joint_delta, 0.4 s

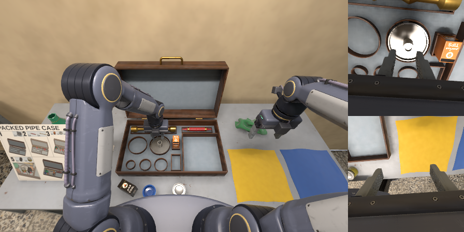R joints 1 1 -11 111 -21 64 -4, 352 -334 302, 0 0 -100, 0 -100 0, 87. L joints -24 52 -13 99 -16 36 29, 465 82 100, 0 0 -100, 0 -100 0, 36. Torso joints 593. Base. Head 0 52. Camera 48 -1 800, 62 0 -78, 0 -100 0

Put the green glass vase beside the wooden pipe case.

L536395490504497569452505 B500500500
